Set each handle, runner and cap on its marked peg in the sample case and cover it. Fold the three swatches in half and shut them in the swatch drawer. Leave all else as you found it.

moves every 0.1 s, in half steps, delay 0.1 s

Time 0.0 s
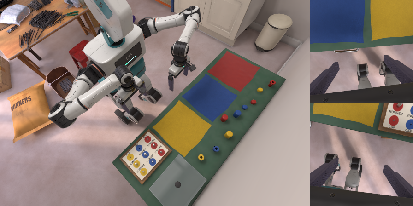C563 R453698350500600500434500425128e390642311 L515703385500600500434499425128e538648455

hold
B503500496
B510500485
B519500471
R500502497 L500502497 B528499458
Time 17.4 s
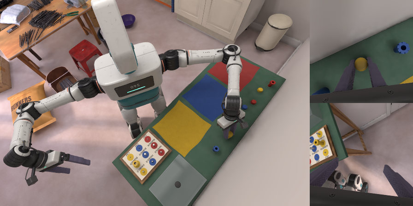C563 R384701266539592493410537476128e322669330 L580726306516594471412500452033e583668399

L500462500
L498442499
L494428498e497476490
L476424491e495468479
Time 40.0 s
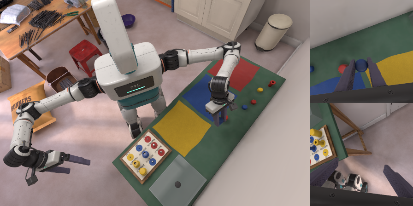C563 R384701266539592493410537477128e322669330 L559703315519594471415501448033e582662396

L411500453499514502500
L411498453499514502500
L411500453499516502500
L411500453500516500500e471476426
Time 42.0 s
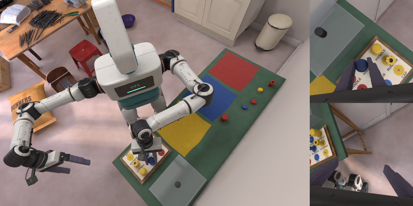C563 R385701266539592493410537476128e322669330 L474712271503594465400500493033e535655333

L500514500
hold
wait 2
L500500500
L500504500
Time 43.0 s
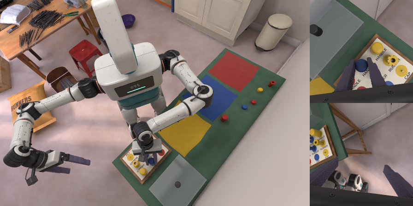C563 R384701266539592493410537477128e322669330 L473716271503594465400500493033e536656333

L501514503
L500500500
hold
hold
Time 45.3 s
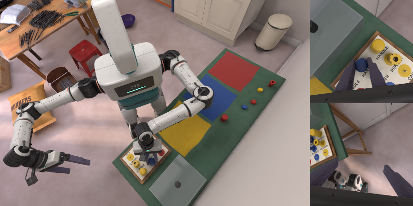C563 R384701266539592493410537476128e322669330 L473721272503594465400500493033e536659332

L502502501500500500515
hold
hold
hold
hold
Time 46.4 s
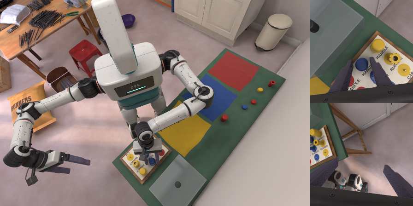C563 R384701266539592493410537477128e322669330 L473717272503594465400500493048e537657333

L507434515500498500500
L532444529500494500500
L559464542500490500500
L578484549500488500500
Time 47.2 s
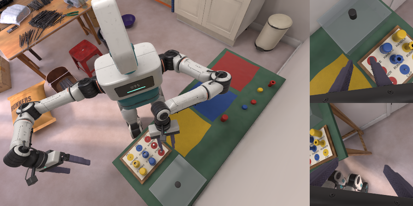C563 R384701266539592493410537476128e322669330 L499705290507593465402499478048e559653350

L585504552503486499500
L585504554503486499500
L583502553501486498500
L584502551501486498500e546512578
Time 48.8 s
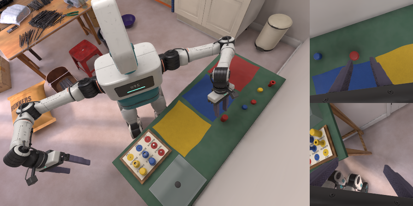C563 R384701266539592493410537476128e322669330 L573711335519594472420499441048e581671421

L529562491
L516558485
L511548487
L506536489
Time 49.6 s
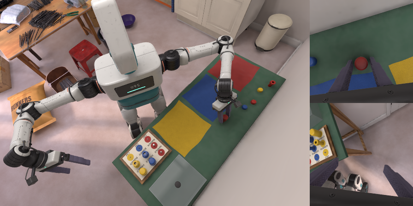C563 R384701266539592493410537476128e322669330 L578727331520594472420500440048e581673423

hold
hold
hold
L500500500500500500493
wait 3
L500500500500500500493
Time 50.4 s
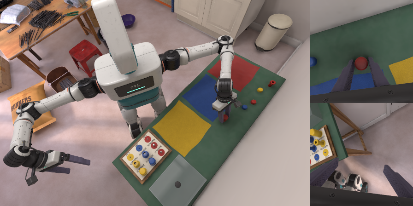C563 R384701266539592493410537476128e322669330 L578727331520594472420500440041e581673422

hold
L500500500500500500493
hold
L500500500500500500493
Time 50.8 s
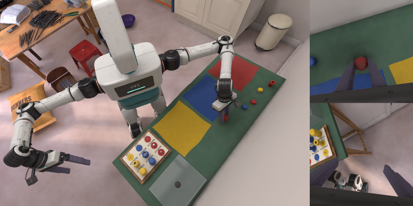C563 R384701266539592493410537477128e322669330 L578727331520594472420500440033e581673422

L500500500500500500504
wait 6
L500482500
L500462500
L500444500
L497430497
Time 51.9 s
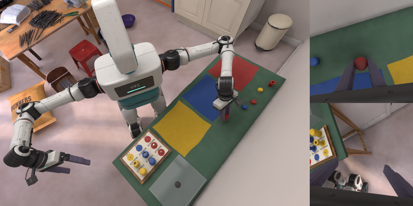C563 R384701266539592493410537477128e322669330 L578721331520594472420500440033e581672422

L479424488500502500500
L455430477500506500500
L433456467500510500500e506472443
L419482460500514500500
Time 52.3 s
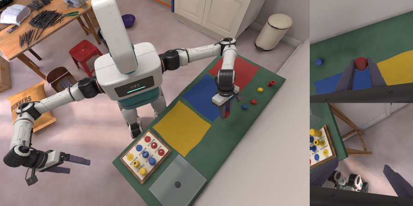C563 R384701266539592493410537477128e322669330 L569705327519594471417499444033e583668411

L412496456500516500500
L410502455500518500500
L412500456499518502500
L412500456499516502500e490474428
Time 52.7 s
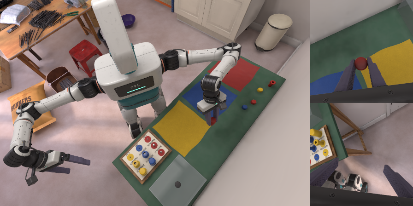C563 R384701266539592493410537477128e322669330 L549705317515594469411500455033e582663395

L410500455500516500500
L410500455500518500500
L411500457499518502500
L411500457499516502500
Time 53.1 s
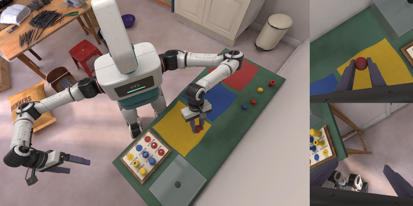C563 R384701266539592493410537477128e322669330 L532705308512594468406500465033e579658380

L412500456499516502500
L412500456497516501500e454482426
L412500456497516501500e450480431
L412498456498518499500
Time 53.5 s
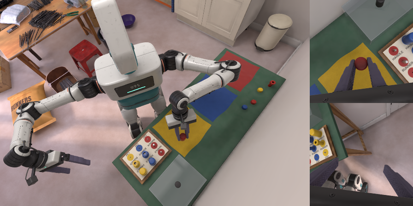C563 R384701266539592493410537477128e322669330 L509705297507594467402500478033e567654359

L411500457500518500500
L413502458499516502500
L424510462499514502500
L439520469497512501500
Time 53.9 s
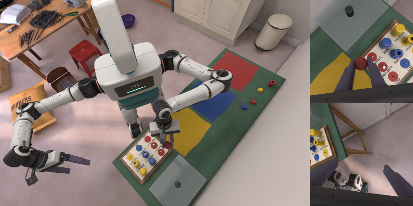C563 R384701266539592493410537477128e322669330 L491706288503594467400500490033e554652345

L462534482
L483542494500502500500
L494536498
L498526499
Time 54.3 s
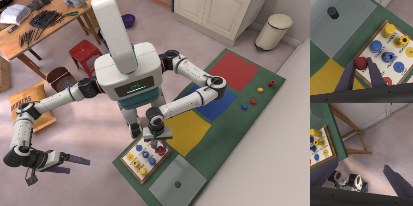C563 R384701266539592493410537476128e322669330 L485713285502594466400500493033e551655342

L500514500
hold
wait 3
L501502498
L501506498
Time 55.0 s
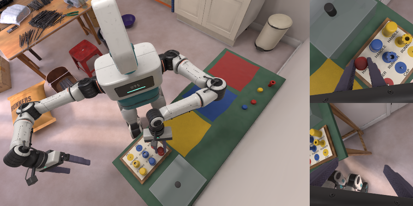C563 R384701266539592493410537477128e322669330 L485716285502594466400500493033e551657341

L500508500
L500510500
L502510501
L502510501
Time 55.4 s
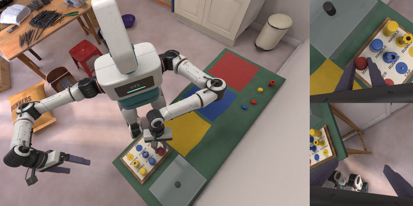C563 R384701266539592493410537477128e322669330 L485717285502594466400500493033e551658341

L500510500
L500510500500500500500
L500510500
L502510501
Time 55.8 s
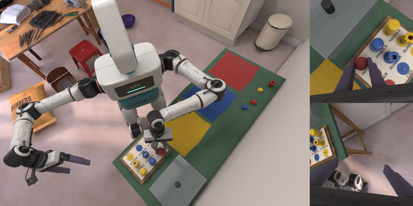C563 R384701266539592493410537477128e322669330 L485720285502594466400499493033e551659341

L502510501
L502508501
hold
hold
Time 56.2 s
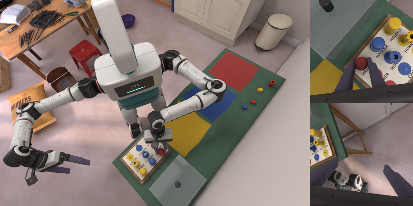C563 R384701266539592493410537477128e322669330 L485722285501594466400499494033e552660341

hold
L500500500500500500513
hold
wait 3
L500500500
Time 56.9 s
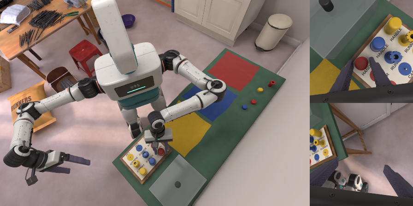C563 R384701266539592493410537476128e322669330 L485722285501594466400499494046e552660341

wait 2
L499484502
L500464506
L501442509
L506432513
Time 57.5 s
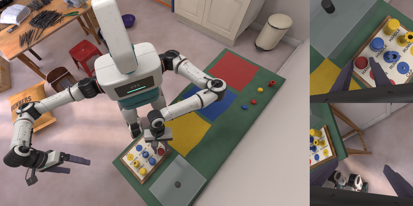C563 R384701266539592493410537477128e322669330 L485718286501594466400499494046e552658341

L532440524500494500500
L561460537502488501500e541476545
L578480543502484501500
L586496546504482501500
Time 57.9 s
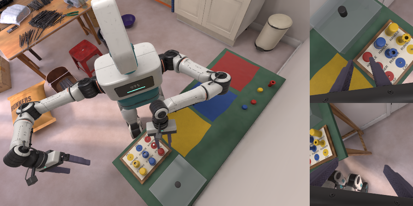C563 R384701266539592493410537476128e322669330 L495705292503594466401499488046e560652351

L589502547504482501500
L589502547502482501500
L589502547503480499500
L587502546504480499500
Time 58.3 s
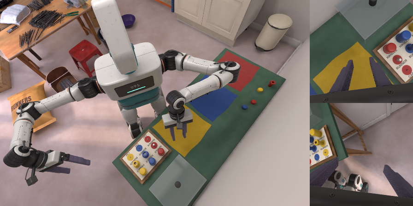C563 R384701266539592493410537476128e322669330 L514705303507594468403498474046e573656367

L587502546504482501500
L590502545504482501500
L589502547504482499500e526512582
L587502546503482499500
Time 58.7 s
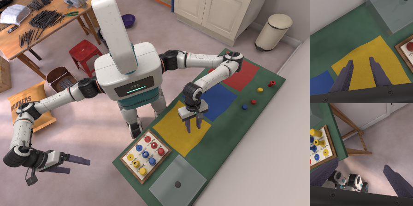C563 R384701266539592493410537476128e322669330 L534705313510595471408498460046e580660385

L587500546503480499500
L589502547504480501500
L589502547504482501500
L589502547503482499500
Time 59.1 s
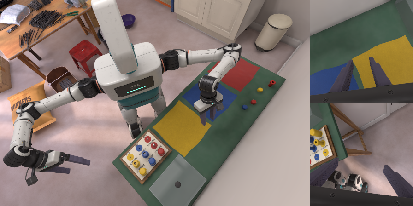C563 R384701266539592493410537477128e322669330 L554706324513596475415498447046e583665403

L587502546503482499500
L587500546503480499500
L589500547503480499500
L587502546502482501500
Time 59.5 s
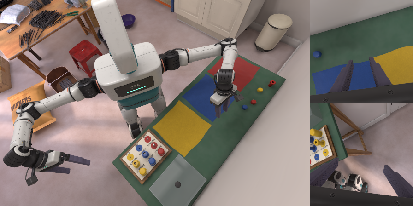C563 R384701266539592493410537476128e322669330 L574706334516596478424498436046e582670417

L587502546504482501500
L587502546504482499500
L587502546503482499500
L586506544503482499500
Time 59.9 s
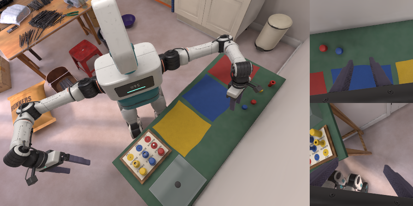C563 R384701266539592493410537477128e322669330 L594706345518597483433499426046e580672425

L579528535503484499500
L567552522500488500500
L545566505
L523568495
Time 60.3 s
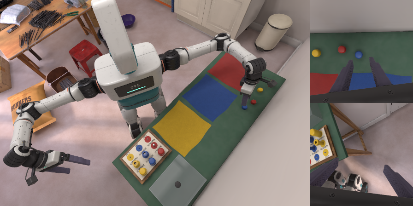C563 R384701266539592493410537476128e322669330 L610714351519597485441499419046e578673430

L512560490501500498500
L510550491e501508498
L506538494
L503526497
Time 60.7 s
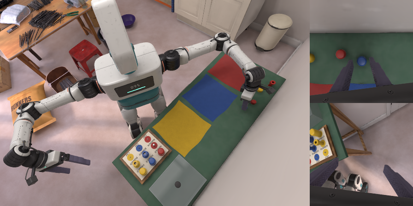C563 R384701266539592493410537477128e322670329 L613727350519597486441500419046e578675430

L501512498
hold
hold
L500500500500500500493
hold
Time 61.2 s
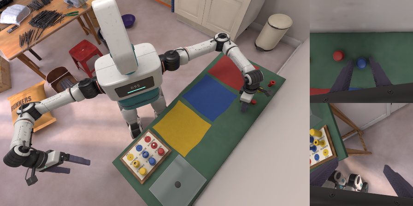C563 R384701266539592493410537476128e322670329 L613730349519597486441500419046e578674430

hold
hold
L501500498500500500493
hold
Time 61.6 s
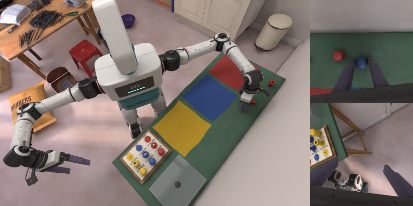C563 R384701266539592493410537476128e322670329 L613730349519597486441500419032e578674430

L500500500500500500493
hold
hold
hold
L500482500500500500493
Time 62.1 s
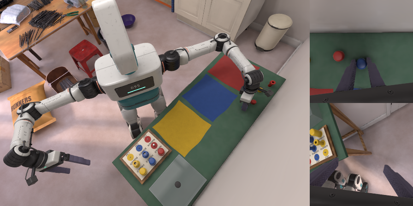C563 R384701266539592493410537477128e322670329 L613730349519597486441500419029e578674430

L500464500500500500504
L500444500
L496430499
L477426492500502500500
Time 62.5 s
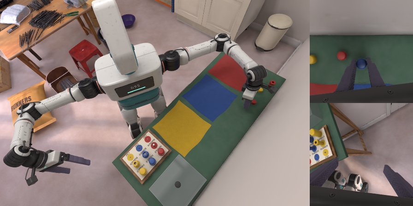C563 R384701266539592493410537477128e322670329 L613720349519597486441500419029e579674429

L457430484500504500500
L435454474500510500500
L418482468502514501500
L410498468502514501500
